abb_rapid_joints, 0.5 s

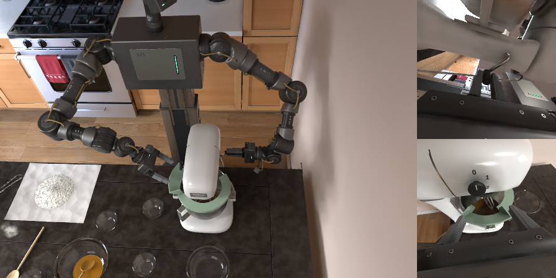R joints 72 25 -83 105 -41 -9 -115, 504 50 332, 12 77 -63, 99 -2 15, 97. L joints 16 61 -56 84 -47 66 -85, 311 294 198, -4 -100 0, 5 0 100, 18. Torso joints 929. Base. Camera 1289 331 1547, -61 -8 -78, -5 100 -6
T_ROB_R: MoveAbsJ [71.7,25.4,-83.5,105.3,-41.3,-8.7,-115.3], vmax, fine, tool0;
T_ROB_R: g_MoveTo 97.2;
T_ROB_L: MoveAbsJ [16.1,60.5,-56.4,83.6,-46.6,66.0,-84.6], vmax, fine, tool0;
T_ROB_L: g_MoveTo 17.8;
Set_torso [929.1];
Set_base [0.0,0.0,0.0];

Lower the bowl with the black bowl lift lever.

T_ROB_R: MoveAbsJ [73.4,23.2,-83.6,99.1,-46.3,-1.2,-109.7], vmax, fine, tool0;
T_ROB_R: g_MoveTo 100.2;
T_ROB_L: MoveAbsJ [26.1,57.7,-69.8,76.5,-38.3,70.4,-111.2], vmax, fine, tool0;
T_ROB_L: g_MoveTo 0.2;
Set_base [0.1,0.0,0.0];
